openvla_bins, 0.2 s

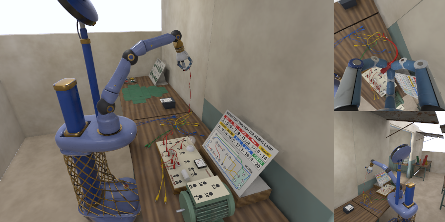R 141 -299 1363, 33 73 60, 74 19 -64, 7, tips 0 -14 133, 8 8 132, -6 8 131. Base. Camera 909, 1 -88 -48

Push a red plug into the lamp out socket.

128 110 117 130 126 113 0 128 127 128 129 128 128 127 128 129 128 128 128
